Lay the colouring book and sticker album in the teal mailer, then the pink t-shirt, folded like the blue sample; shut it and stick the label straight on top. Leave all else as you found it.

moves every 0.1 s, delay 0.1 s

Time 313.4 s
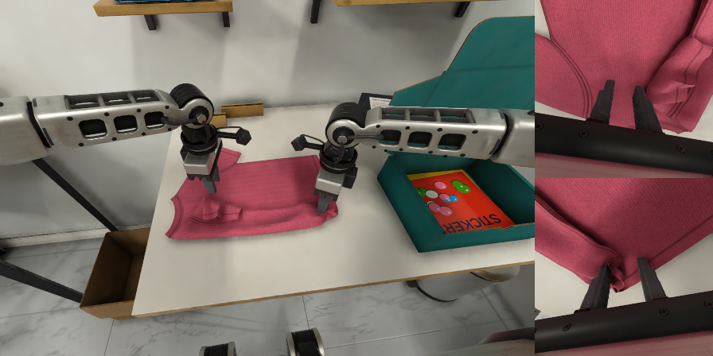C551 R535618325500600494539506592036e599548299 L468612334500600500492500400026e413541290 E492550

L493493472
L493497472499500500495
L492502472
L492506472
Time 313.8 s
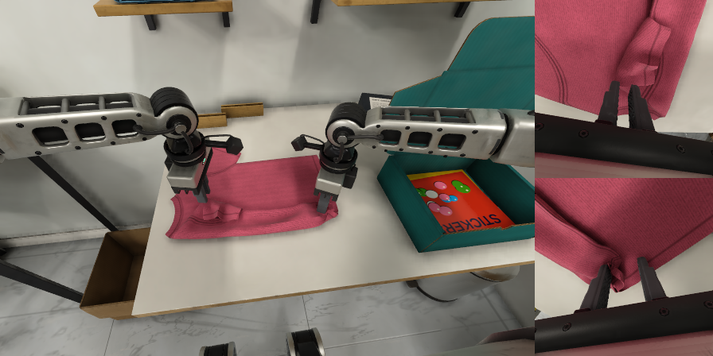C551 R535618325500600494539506592036e599548299 L465609322500600500492500400014e405539286 E492550

L494511475
L495515478
L497517485
L499515493
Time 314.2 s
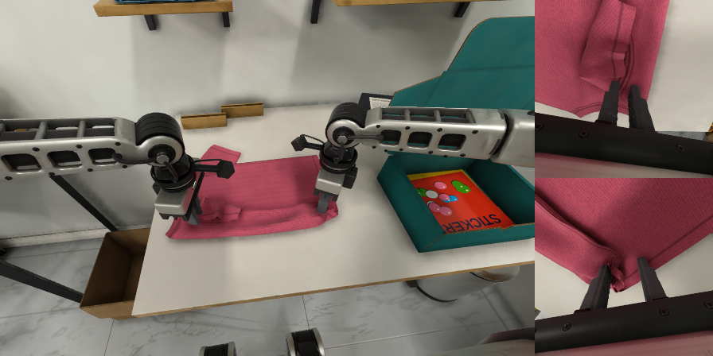C551 R535618325500600494539506592036e599548299 L462613311500600500492500400014e399541281 E492550

L500509498
hold
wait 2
L500501500
hold
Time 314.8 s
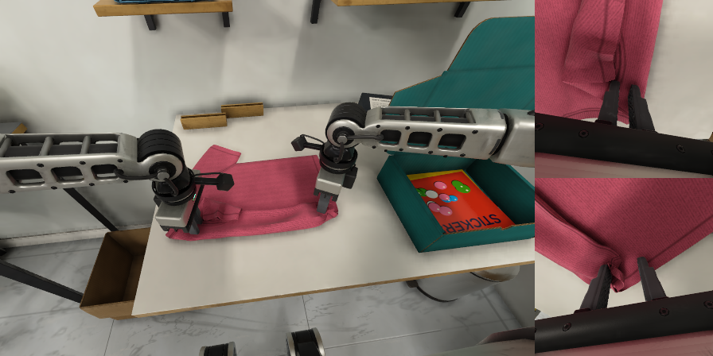C551 R535618325500600494539506592036e599548299 L462617309500600499492499400014e399543280 E492550

L500502500
L500503500
L499503500
L499503500
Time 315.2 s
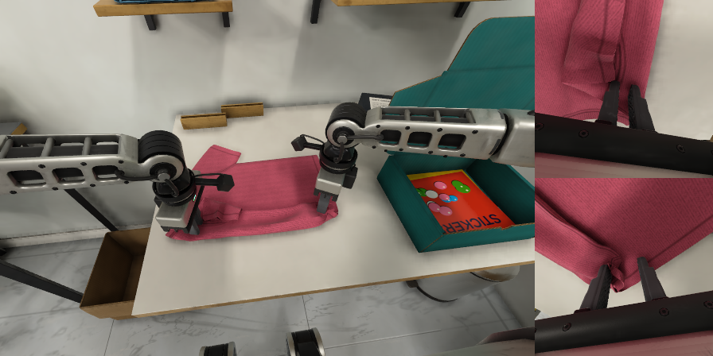C551 R535618325500600494539506592036e599548299 L462618309500600499492499400014e399543280 E492550

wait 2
L500503500500500500500
L500502499
L499502498
L499502496
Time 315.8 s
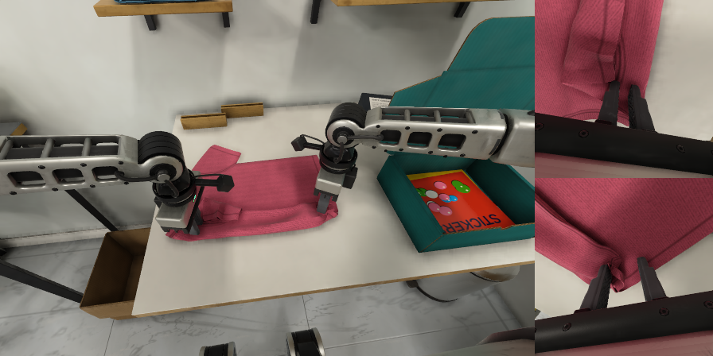C551 R535618325500600494539506592036e599548299 L462618309500600500492500400014e399543280 E492550

L500503494
L500503494
hold
hold
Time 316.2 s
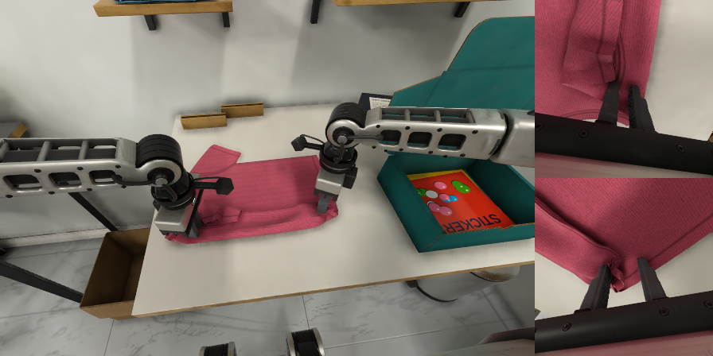C551 R535618325500600494539506592036e599548299 L462618307500600500492500400014e398543280 E492550

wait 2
R500502500
R500502499 L500503497
R500501496 L500503495
R500502493 L499503492
R500502491 L499503490
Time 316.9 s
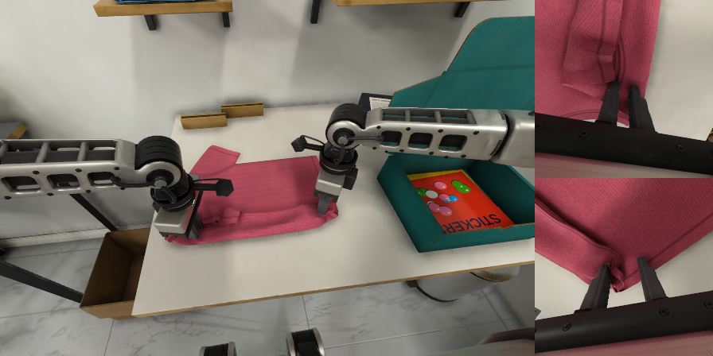C551 R535618324500600494539506592036e599548299 L462618306500600500492500400014e398543280 E492550

R500501490 L499503489
R500501488 L499503487
R500501487 L499503486
R500501488 L499503486
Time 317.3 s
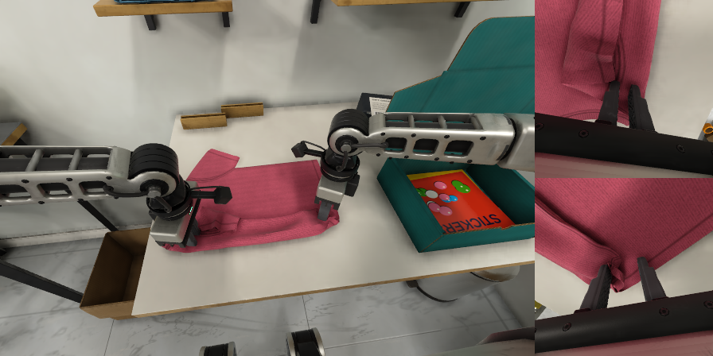C551 R535618319500600494539506592036e601548298 L462618302500600500492500400014e397544278 E492550

R500501488 L499503486
R500501487 L499503485
R500501487 L499503485
R500501488 L499503486
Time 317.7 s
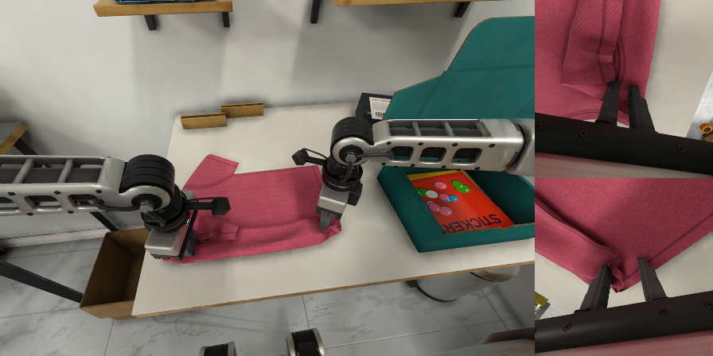C551 R535618314500600494539506592036e602548296 L462618296500600500492500400014e395544277 E492550

R500501488 L499503486
R500501487 L500503486
R500501488 L500502487
R500501489 L499502488
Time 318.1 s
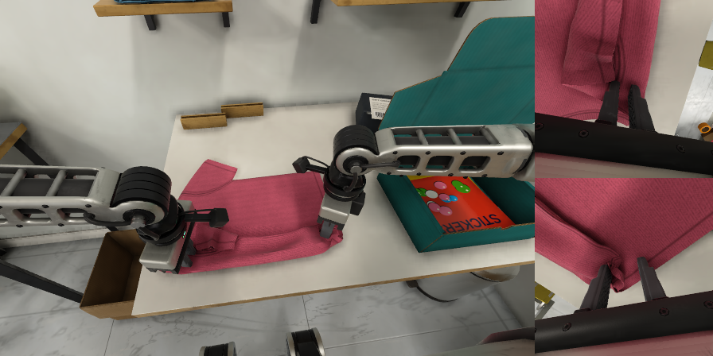C551 R535618309500600494539506592036e603549295 L462618291500600500492500400014e394545275 E492550

R500501491 L499503489
R500501492 L499503491
R501501495 L499502494
hold
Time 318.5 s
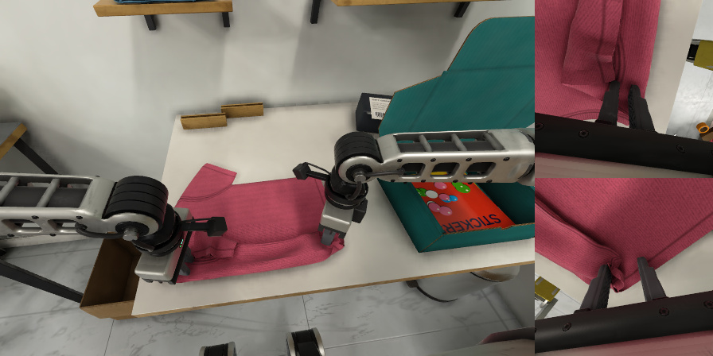C551 R535618305500600494539506592036e604549295 L462618288500600500492500400014e393545274 E492550

R500501499 L500503498
hold
hold
R500496500 L500494499499500500503
R500489501499500499500 L500485502499501500508
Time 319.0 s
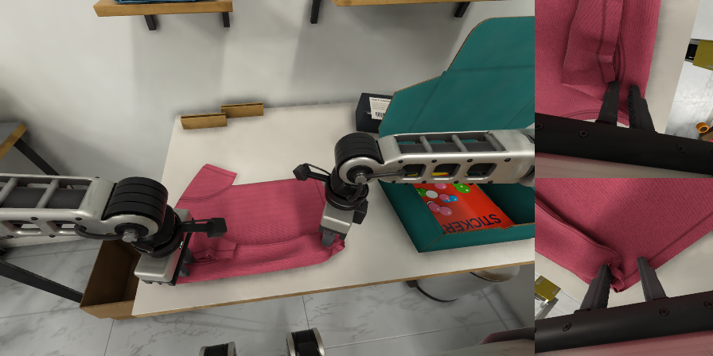C551 R535618305500600494539506592036e604549294 L462618287500600500492500400014e393545274 E492550

R500483504500501499500 L501479511500503500500
R499482508501502500503 L502477521500504500506
R497485516502503500500 L502482531500505501500
R496491523503505500500 L502489538500506500505
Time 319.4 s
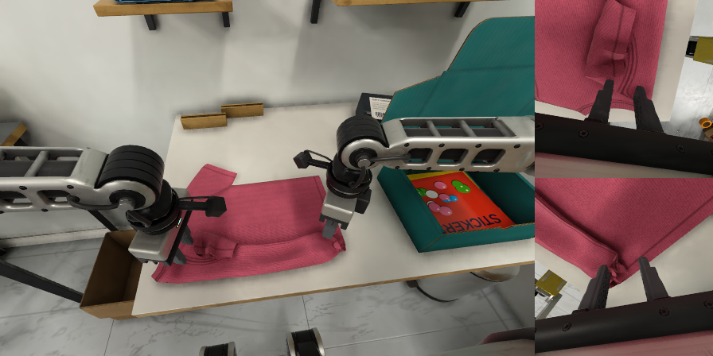C551 R535611307501600494541505591039e604547295 L462609294500600499487499401028e393541275 E492550

R495494527503506500500 L502494541500506500500
R496496527503505500500 L502496541500506500506
R496499527502505500500 L502499541500507500500
R496501527502506500503 L503502541500506500505
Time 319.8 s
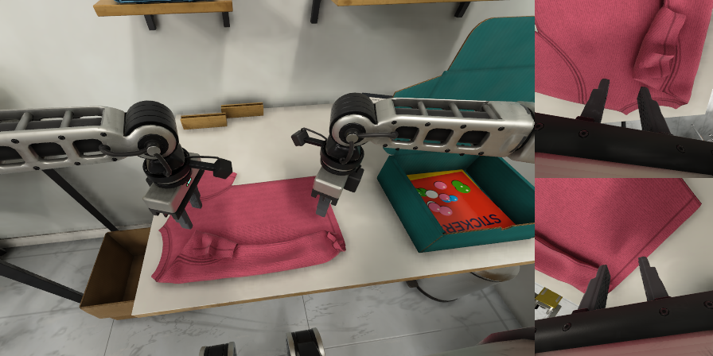C551 R533608319501600498548501588039e601545298 L463606312500600499478499402039e398538281 E492550

R497502526501506500500 L503504541501506500500
R497504526501505500500 L503505541501506500500
R498506526501505500500 L503507541501506500500
R498509525500506500500 L503510540501506500500
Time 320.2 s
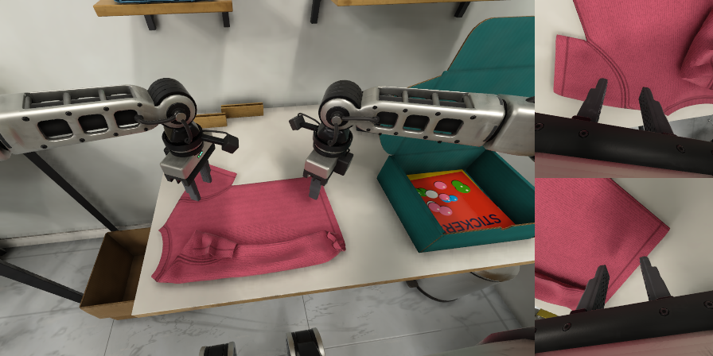C551 R531609331501600500555500583042e596546301 L464608330500600499469499405044e407539287 E492550

R498512522500505500500 L503514536500506500500
R498514517500503500500 L503517531500505500500
R498514511501502500500 L501518521
R499511507 L500517511
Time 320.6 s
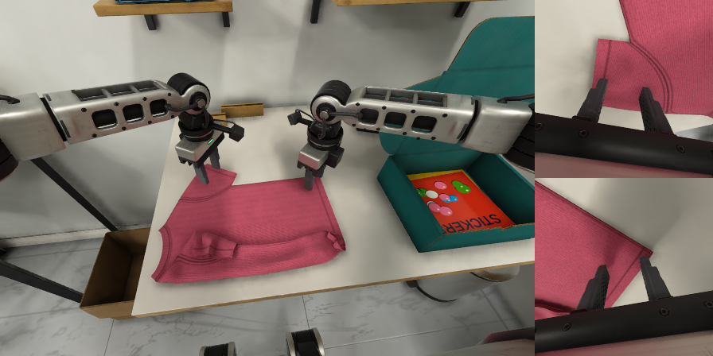C551 R530616340501600499561500579042e591549304 L465615345500600498461498408044e420544293 E492550

R500506503 L500511505
L500504501501500500500
hold
hold
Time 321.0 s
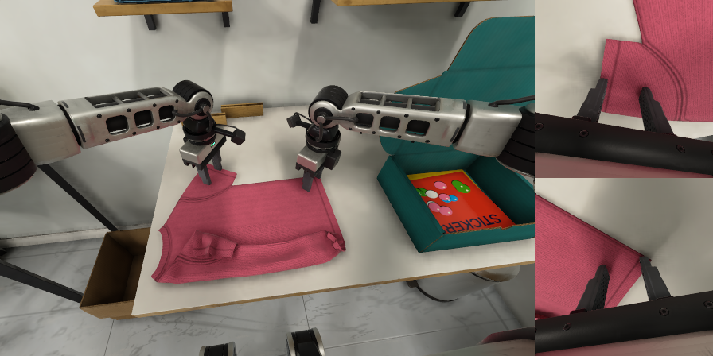C551 R530617341501600500561500579042e590550304 L465618347500600499461499408044e421545293 E492550

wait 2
R500501502 L500502500
R501503504 L500504500
R501504503 L500505500
R500503501 L500505500
